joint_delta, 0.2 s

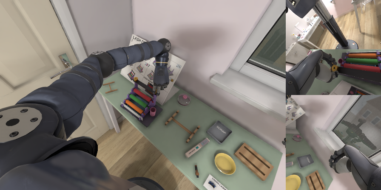R joints 42 86 -55 137 32 -43 59, 469 -269 288, 32 8 -94, 91 25 33, 0, tips 17 45 123, 24 54 125, 6 50 125, -10 42 60, -22 40 54. L joints 70 30 -75 55 102 -106 -124, 539 234 165, -1 2 -100, 87 49 0, 19, tips 15 -30 124, 24 -64 125, 6 -64 125, -10 -43 56, -22 -42 51. Torso joints 799. Base. Head 33 51. Camera 114 41 704, 52 34 -78, 54 -84 0

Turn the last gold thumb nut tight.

R501500500501500498500501t500502499i499498499m501499499r500500500l500500499 L488532518536521545591504t500503500i499497500m500497500r500501501l500500500 B500500500 E499500
